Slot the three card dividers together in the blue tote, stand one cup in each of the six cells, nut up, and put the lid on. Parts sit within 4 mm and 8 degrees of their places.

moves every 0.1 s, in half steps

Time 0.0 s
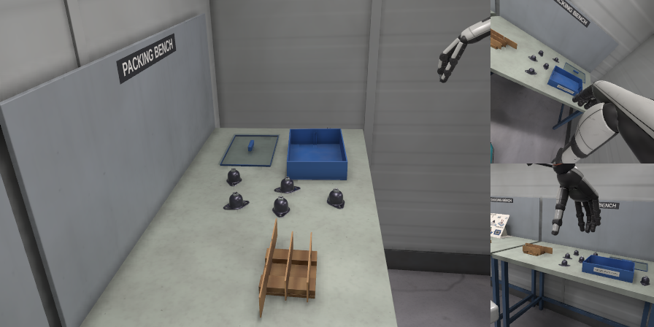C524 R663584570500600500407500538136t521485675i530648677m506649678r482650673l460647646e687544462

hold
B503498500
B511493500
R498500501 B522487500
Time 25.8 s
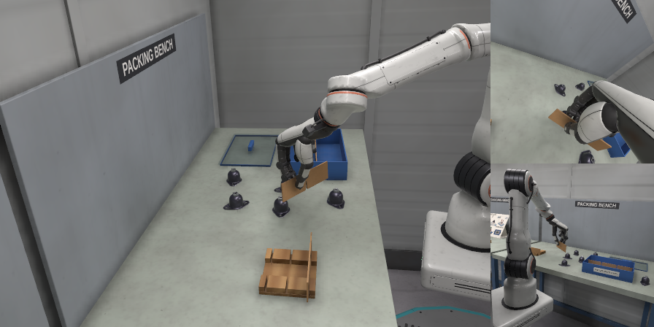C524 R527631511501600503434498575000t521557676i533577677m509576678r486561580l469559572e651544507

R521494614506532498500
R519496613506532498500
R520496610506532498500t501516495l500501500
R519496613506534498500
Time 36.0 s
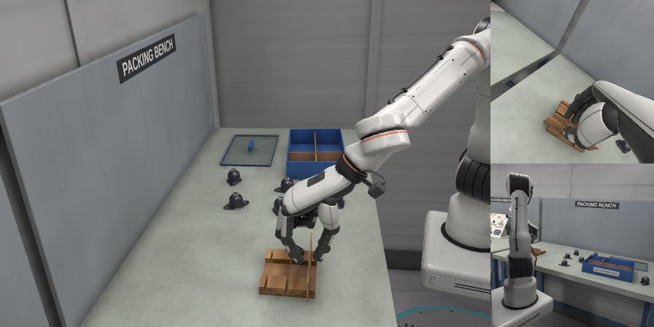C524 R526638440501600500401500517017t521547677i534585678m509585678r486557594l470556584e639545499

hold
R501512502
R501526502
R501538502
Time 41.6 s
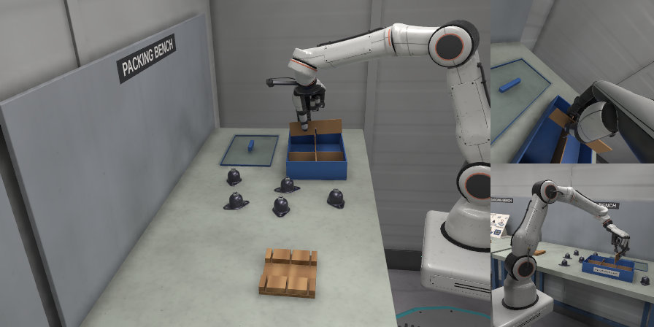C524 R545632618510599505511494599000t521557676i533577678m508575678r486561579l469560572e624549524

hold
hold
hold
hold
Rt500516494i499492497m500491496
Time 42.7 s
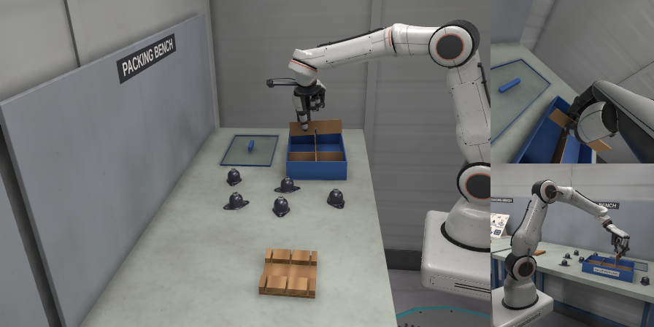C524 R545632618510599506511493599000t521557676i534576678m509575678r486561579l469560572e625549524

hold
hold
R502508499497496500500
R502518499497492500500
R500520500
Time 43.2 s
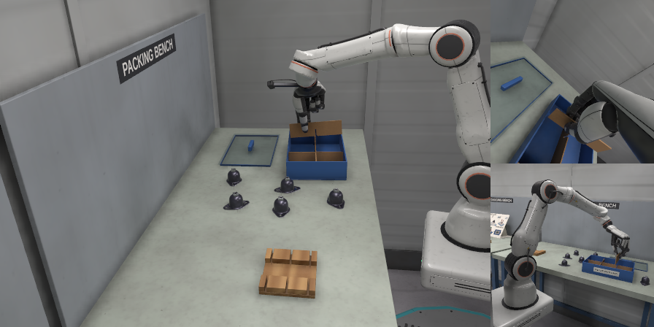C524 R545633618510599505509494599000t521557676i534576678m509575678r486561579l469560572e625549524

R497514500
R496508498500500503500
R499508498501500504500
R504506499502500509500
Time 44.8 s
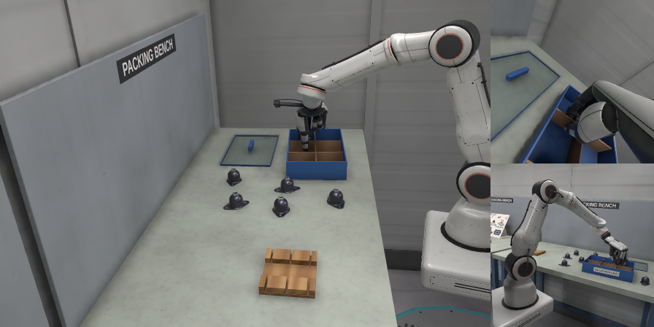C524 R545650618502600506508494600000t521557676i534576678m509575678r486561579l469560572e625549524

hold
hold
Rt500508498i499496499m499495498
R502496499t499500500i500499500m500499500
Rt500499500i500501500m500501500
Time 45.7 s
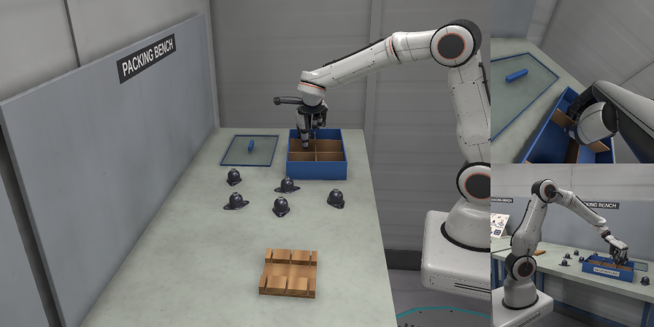C524 R545647618501600506508494599004t521554676i534580677m509578678r486561579l469560572e626549524

R503426500494498502500t500495500i500504500r500496505l500498504
R501434502491498502500m500504499r500497509l501497508
R501452502491500502500r500499507l500499505
R501476502494500502500r500499505l500500504
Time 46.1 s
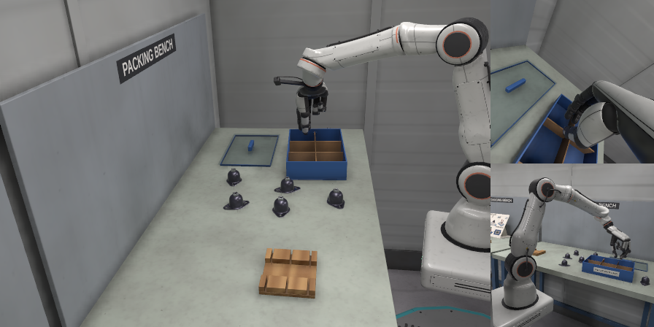C524 R545633618500600501507499600014t521549676i534584677m509585678r486557589l469556580e629548522

Rr500500503l500500502
R502498499r500500503l501500502
Rr500500503l501500502
Ri500501501l501500502
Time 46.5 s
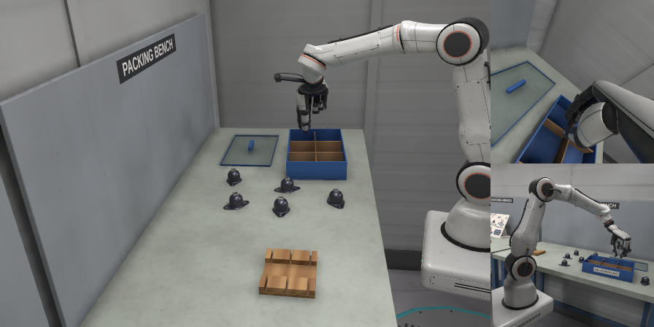C524 R545632618500600500507500600014t521549676i534584677m509585678r486557593l470557583e629548522

Rt500493502i500510503m499495497l500499502
Rt499474504i498531505m498481479
Rt500457503i493548502m499475453l500499501
Rt501447497i489549495m501486442
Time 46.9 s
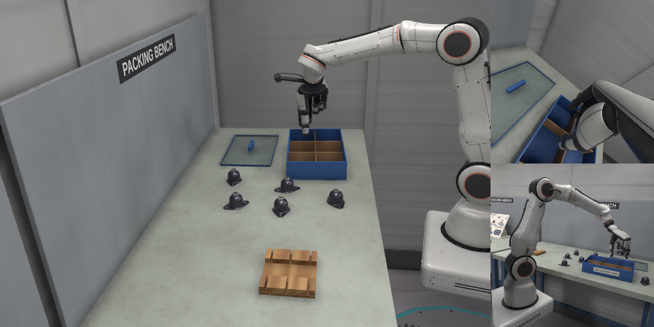C524 R545632618500600500507500600058t521514681i529626682m507560639r486557594l469555584e629548522

Rt501462495i491532494m502499455
Rt501479495i495515495m501503478
Rt500493498
Ri499503499
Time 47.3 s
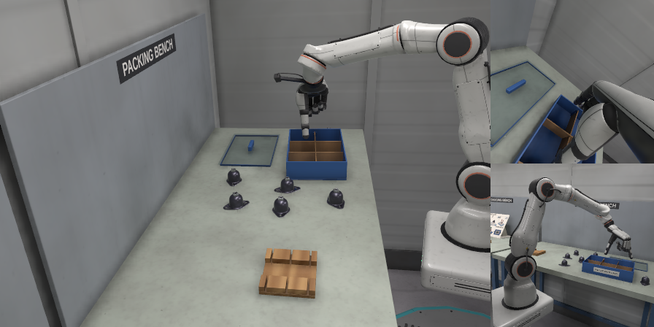C524 R545632618500600500507500600097t522484675i522643678m509562606r486557594l469555585e629548522

Rm500500499
hold
Rt500501500i500499500
R487498490500496500500t500506502i500493502
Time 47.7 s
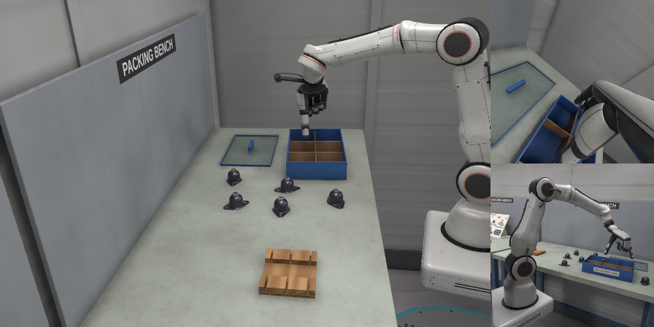C524 R545632618500600500507500600098t522485675i522646677m509562606r486557594l469555585e629548522

R464500475500488500500t500511501i500490501
R440500457500480500500t500515501i500486501
R424502445500474500500t500512500i500489500
R415502439500472500500t500510500i500489500
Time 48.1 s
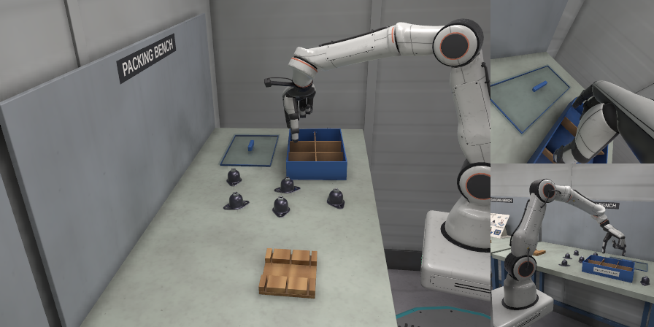C524 R533633610500600500494500600075t522500677i522631678m509562606r486557594l469555585e626549522

R411504437500470500500t500512500i500489500
R415504439498470501500t500512500i500489500
R413504440498470501500t500510500i500489500
R413506440500470503500t500510500i500489500
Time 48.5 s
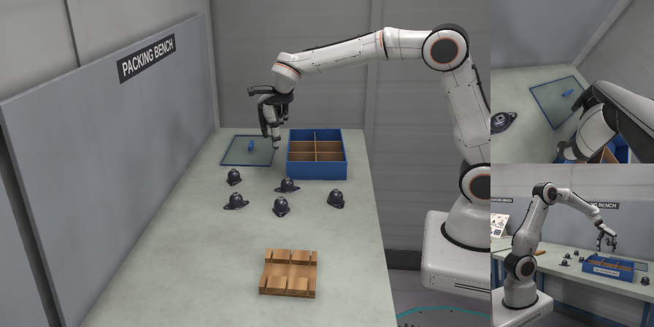C524 R511634595502600501468500595052t522515677i522615678m509562606r486557594l469555585e619551522

R415510439498470504500t500509500i500489500
R416510441498472504500t500509500i500489500
R417512442500472503500t500509500i500494500
R421518444498472501500t500499500
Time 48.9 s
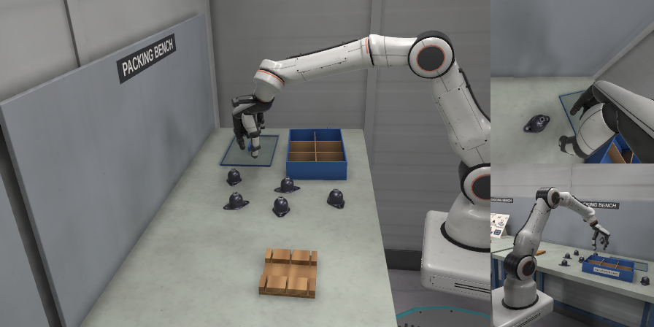C524 R494637583502600501451500587036t522526677i522604678m509562605r486557594l469555585e610554521

R426524448498474501500t500504499i500493499m500500499r500500499l501500499
R444526462498480504500t500502500i500498500m500499500r499500500l501500500
R469524478498490504500t500505500m500500501
R490514493500496503500t500503500i500498500m500500501
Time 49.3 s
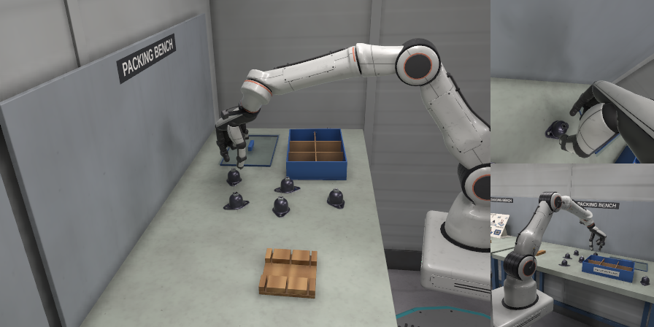C524 R482643574502600500439501579032t522529677i522601678m509561605r486557593l470555584e602559521

Rt500509498i500490498m500500496r500501497l500501497
R501498502500500503500t499501500i499501500m499500500r500501500l500501500
Rm500500501r500500501l500500501
hold
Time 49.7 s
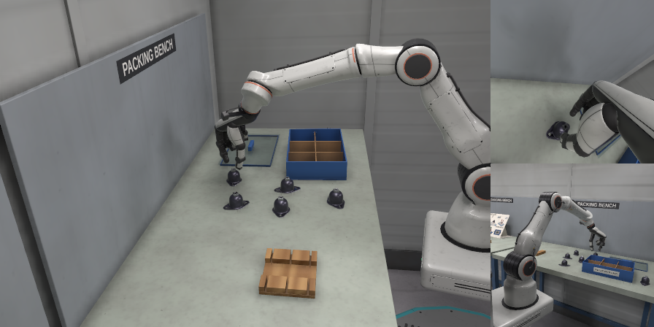C524 R481643574501600500439500579029t521531676i521601678m509562605r486557593l469556584e602559521

Rt500499500
hold
R504498502
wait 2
R503500500
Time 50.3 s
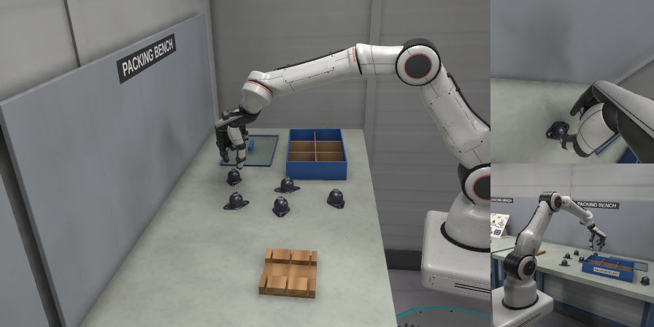C524 R481643575501600500439500579030t521531676i521602678m509562605r486557594l469556585e603559521

R503512500
R503526500
R502538499
R500540500
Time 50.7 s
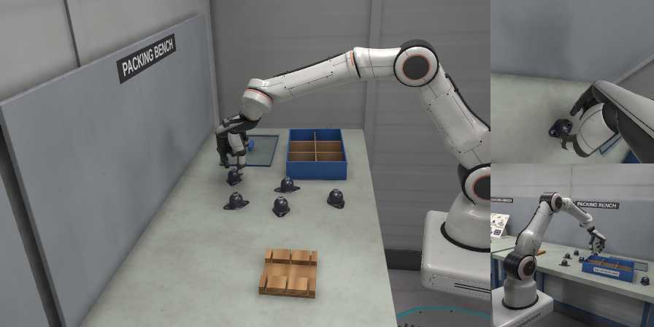C524 R481650574501600500439501579030t521531676i521602678m509562605r486557594l469556585e602559522

R503534500
R503524500t500503500i500496500
R503510500t500505500i500494500
R503504500i500494499
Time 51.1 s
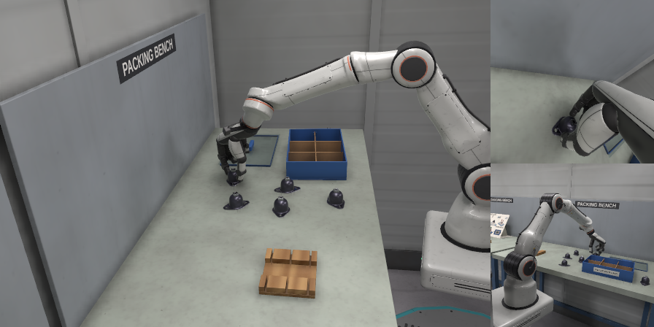C524 R481655574501600500439501579025t521534676i521599678m509561605r486557594l469556585e600560522

Rt500504500i500494499
Rt500498500i500495500
Rt500501500i500499500
Rt501506499i501496499m500500498r500500498l501500498
R502500499t501512498i501492498m500499495r500500496l501501496
Rt501513497i501490497r500500496
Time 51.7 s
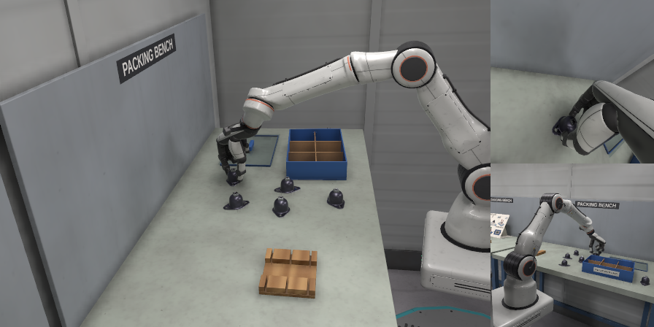C524 R481655574501600500439500579020t521537676i522594678m509561602r486557591l470556582e600560522

Rt501513497i501488497m500500495r500500496l501501496
Rm500500495r500500496l501501497
Rr500501496l501501497
Rm500500496r500501496l500501497
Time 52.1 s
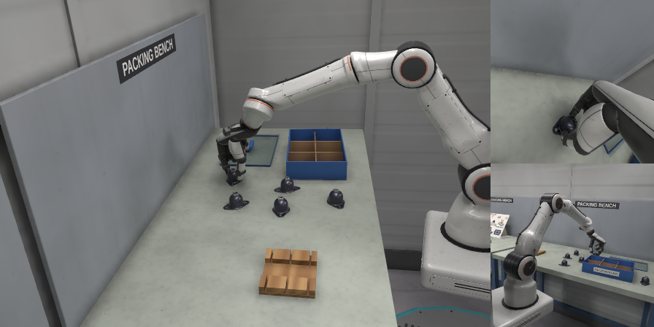C524 R481655574501600500439500579019t521537676i522594678m509561596r486557586l470557578e600560522

R503496500m500500496r500501496l500501497
R503484500
R507468502m500501497r500501497l500501497
R524448512
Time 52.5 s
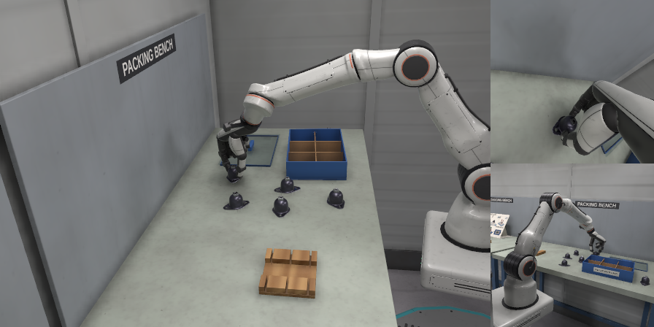C524 R482651575501600500439500579020t521537676i522594678m509562592r486558582l469559574e601559522

R542440523t501511498m500502498r500502498l500501498
R561444532
R573454538m500502498r499502498
R580464543
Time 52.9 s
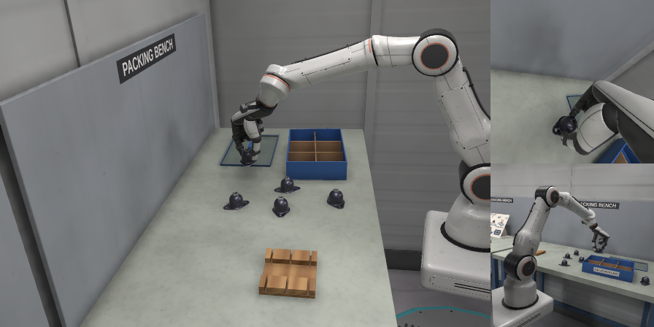C524 R494641581500600500439500579021t521537676i521594678m509564590r486560580l469560573e612553521

R580470543
R582476543
R586478545
R586482545
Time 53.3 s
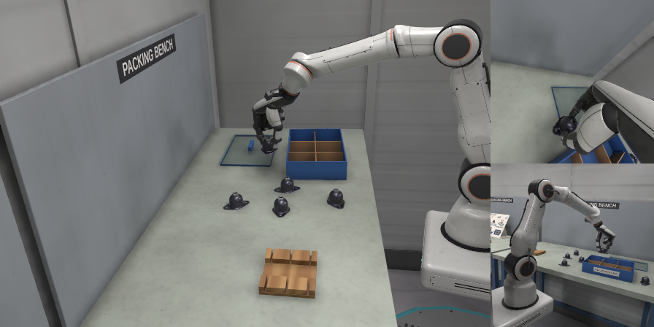C524 R514635592500600500439500579021t521537676i521594678m509564589r485560579l469560572e625548520

R585486544499502498500
R584490545
R586492545
R581496542
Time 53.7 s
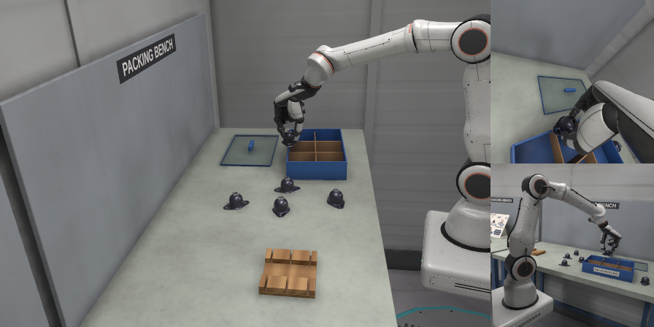C524 R532634602500600500439500579021t521537676i521594678m509564589r485560579l469560572e635546517

R575500537502502499500
R553506528
R529508516
R512504506
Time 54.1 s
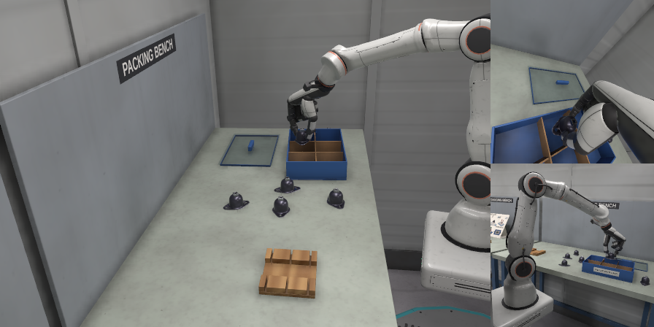C524 R541635607500600500440500580021t521537676i521594678m509564589r485560579l469560572e640545516

hold
hold
hold
hold
R502498499
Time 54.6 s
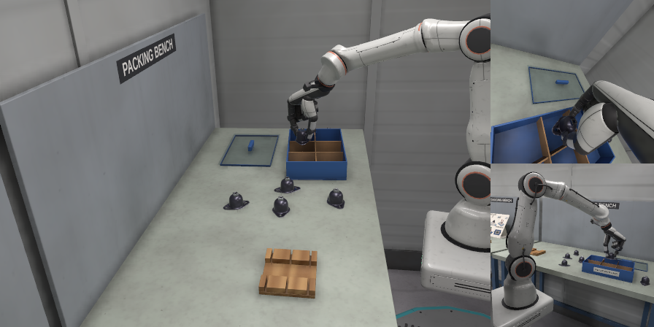C524 R542635607501600500440500580021t521537676i521594678m509564589r485560579l469560572e640545516

hold
R500500497
hold
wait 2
R503518500
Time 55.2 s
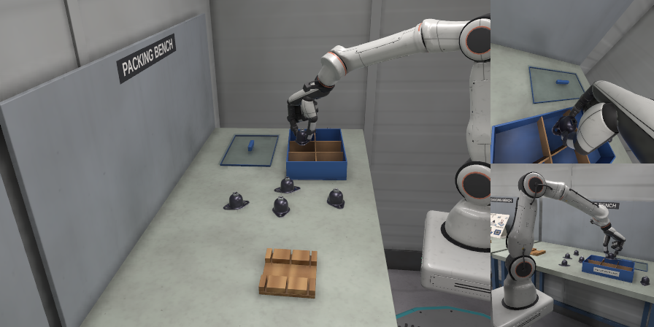C524 R541635606501600500440500580021t521537676i521594678m509564589r485560579l469560572e640545516

R503540500
R502556499
R502560499
R502554499
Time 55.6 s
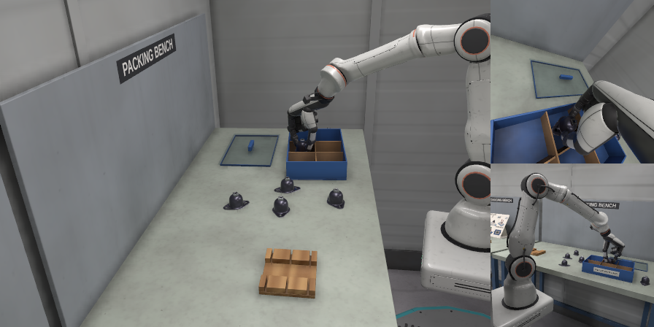C524 R542646606501600500440500580021t521537676i521594678m509564589r485560579l469560572e637546518

R502544499
R502528499
R502514499t500509498i501492498
R502504499t500503499i500497499
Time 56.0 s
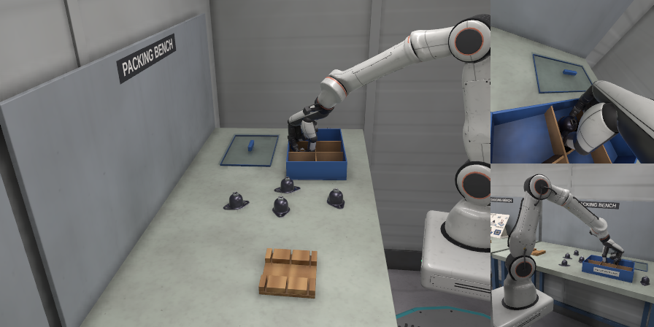C524 R542653606501600500440500580021t521537676i521594678m509564589r485560579l469560572e635546520

Rt500499500i500501500
Rt500498500i500501500
hold
hold
hold
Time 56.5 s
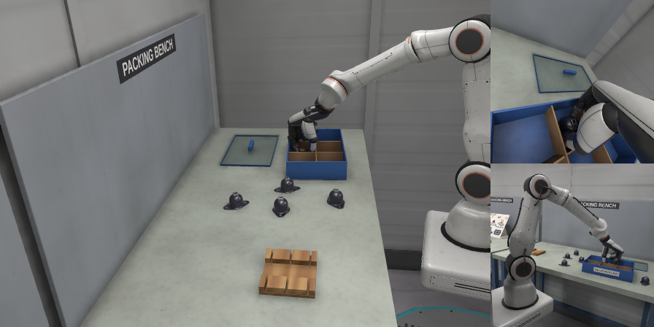C524 R542654606500600500440500580024t521535676i521596678m509564589r485560579l469560572e635546520

R500472500
R500442500
R502414499
R501410492t500498500i500504500m500498507r500500504l501497504
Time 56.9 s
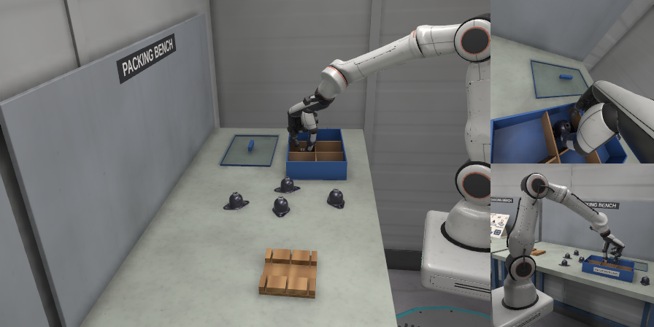C524 R542643606500600501440500580024t521535676i521596678m509564589r485560579l469560572e638545517

R492428466t500497500i500505500m500497510r501498505l500498504
R483454438i500505500m500498511r501497510l500497507
R475478416m499500507r500499506l500499504
R472490409m499500506r499500505l501500502
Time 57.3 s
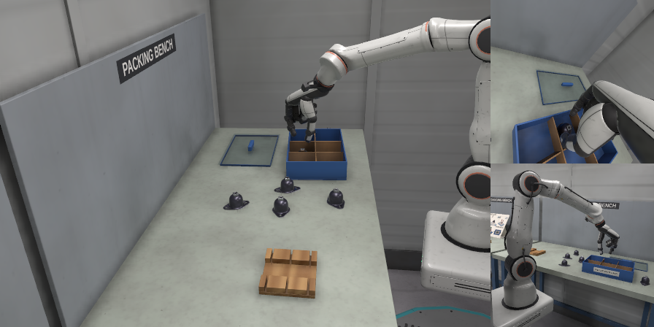C524 R538632595500600501440499580028t521532676i521602678m509561601r486558589l469556579e643544511

R472500406r499500503l501500502
R474504405r500500503l501500502
R471508402r500500503l500500502
R471508402m500501501r500499502l500500502
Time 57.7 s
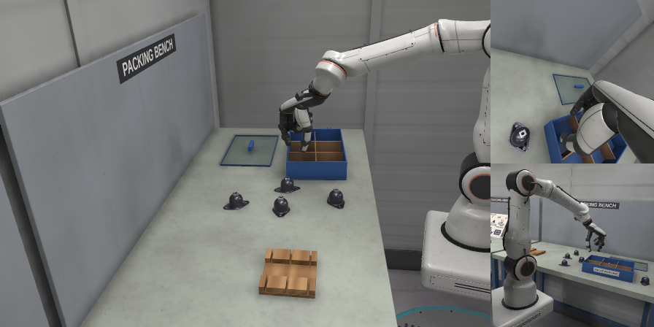C524 R532633574500600501440499580029t521532676i521602678m509561604r486558592l469556582e647544508

R471512404l500500502
R471512404l501500502
R471514404l501499501
R473516403l501499501
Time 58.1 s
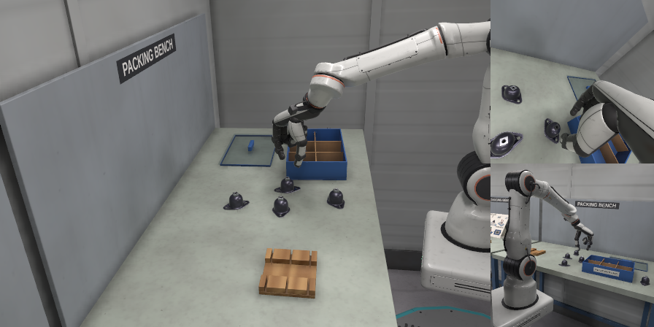C524 R525635552501600501440499580029t521532676i521602678m509562605r486557594l470556584e647544508

R472518406
R472520406
R473522410
R477524420
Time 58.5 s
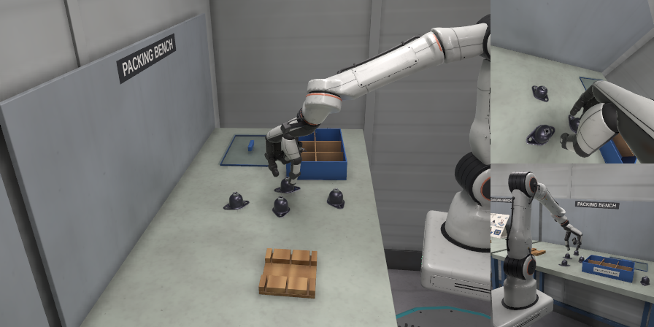C524 R519640532501600501440499580029t521532676i521602678m509562605r486557594l470555584e642545507

R484520445
R492516469
R497508490
R502502499
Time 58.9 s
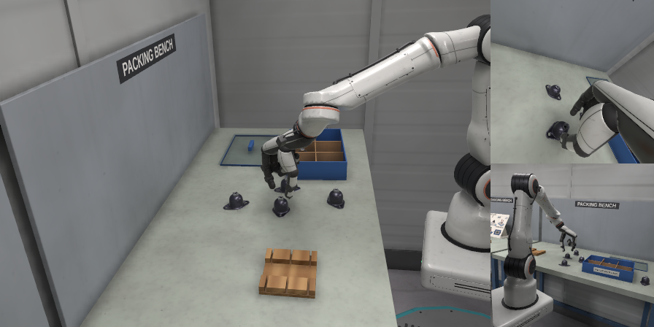C524 R516643523501600501440500580029t521532676i521602678m509562605r486557594l470555584e638545506

hold
hold
hold
hold
hold
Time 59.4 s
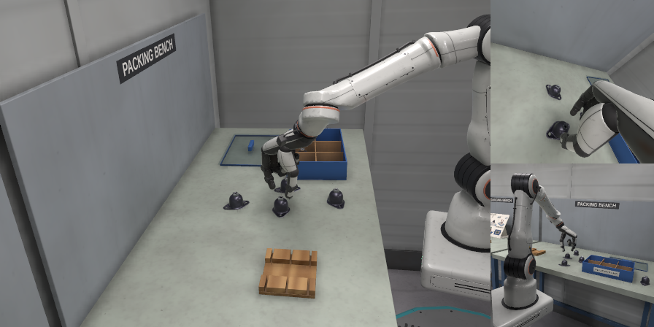C524 R517643523501600500440500580029t521532676i521602678m509562605r486557594l470555584e638545506

R501498504
hold
hold
hold
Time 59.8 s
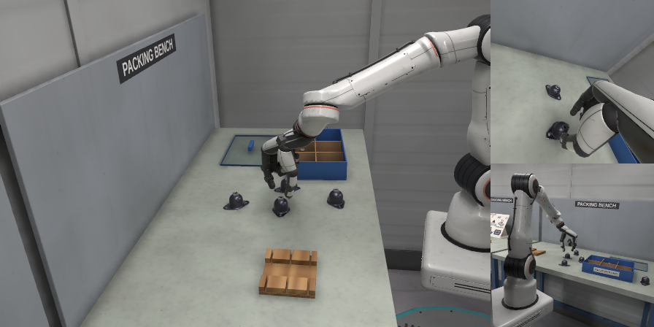C524 R516643524501600500440500580029t521532676i521602678m509562605r486557594l470555584e638545506

R503514500
R503528500
R501540502500498500500
R501540502
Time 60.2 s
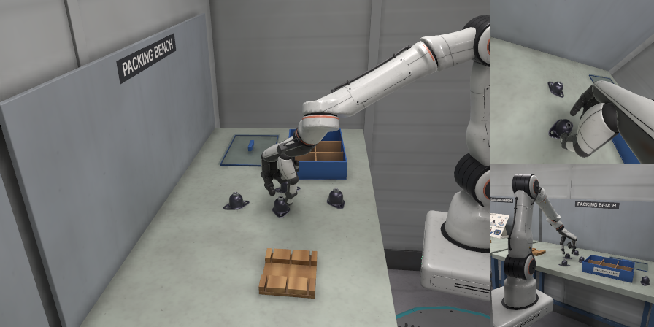C524 R516650524501600500439501579029t521532676i521602678m509562605r486557594l470555584e636545506

R503534500
R503522500t500502500i500498500
R501512502t500504500i500496500
R501504502
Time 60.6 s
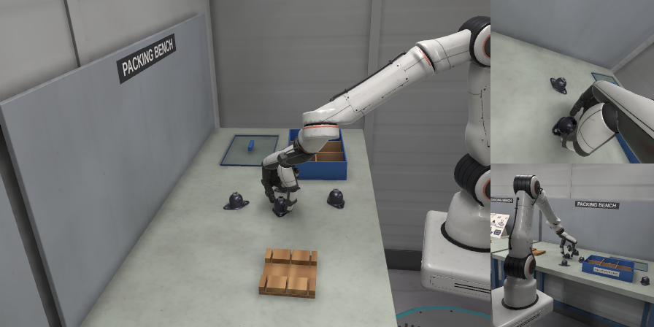C524 R517655524501600500439501579026t521534676i522600678m509562605r486557594l470555584e634546506

Rt500499500i500496500
Ri500496500
Ri500496500
Ri499496500
Ri499496500
Ri500495500
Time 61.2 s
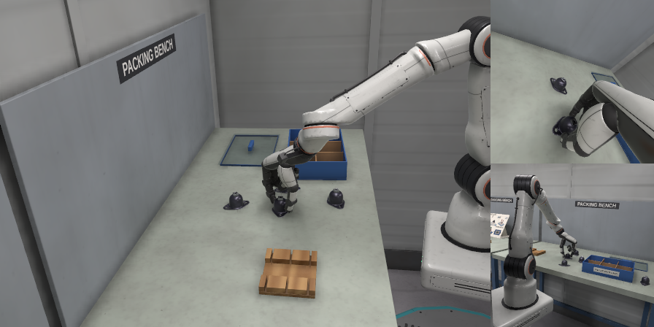C524 R516655524501600500439500579025t521533676i521595678m509562605r486557594l470555584e634546506

Rt500502500i500498499
Rt501506499i501495498m500500497r500501497l500501498
Rt501511498i501491497m500500495r500500496l501501496
Rt501512498i501490498r500500496
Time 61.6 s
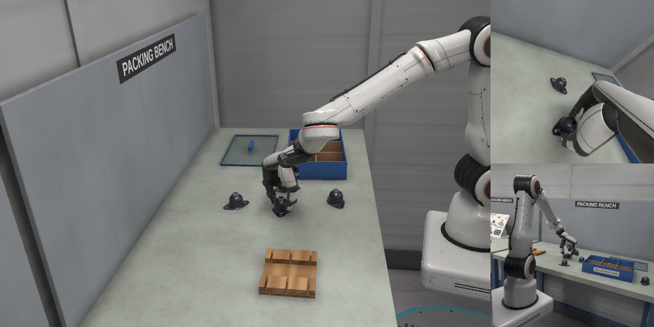C524 R517655524501600500439500579022t521535676i522592677m509562601r486557591l470556581e634546506

R501496502m500500495r500500496l501501496
R502482503i501490498m500500496r500500496l501501497
R505464506m500500496r500501496l501501497
R512444526m500500496r500501496l500501497
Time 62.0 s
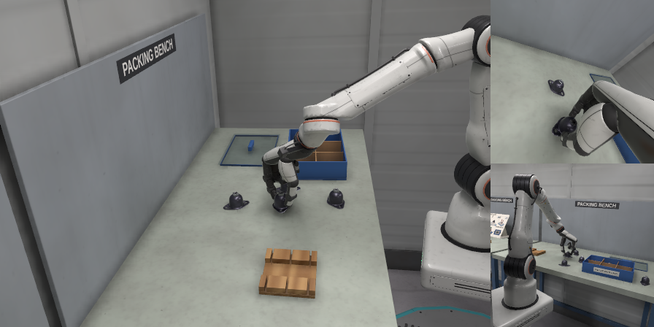C524 R517650525501600500439500579021t521535676i522592678m509562596r486558586l470557577e636545506

R520434550m500500496r500501496l500501497
R528438571m500500496r500501496l500501497
R531450582m500501496r500501497l500501497
R534458589
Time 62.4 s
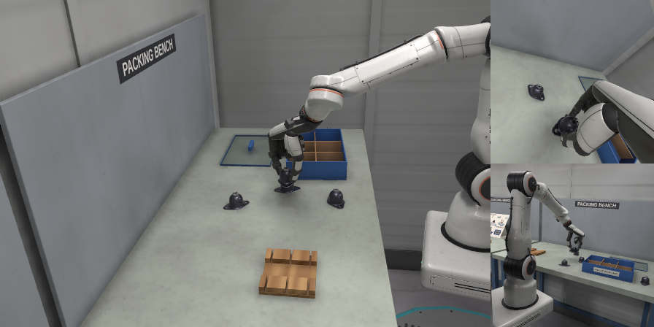C524 R523638541501600500439501579021t521535676i522592678m509563591r486559581l469559573e645544507

R536464595500502500500m500502498r499502498
R539470598
R537476597
R536484595
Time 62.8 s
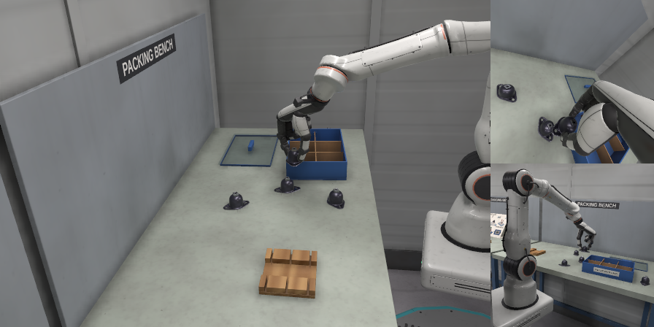C524 R530632562500600499439501579022t521535676i522592678m509564589r486560580l469559573e650544507

R539490598
R535500594
R531508582
R522516556
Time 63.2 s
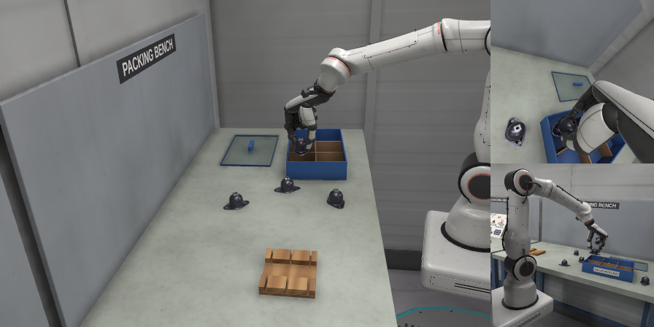C524 R537633579500600499439501579022t521535676i522592678m509564589r486560580l469559573e649544507

R512518529
R503510508
hold
hold
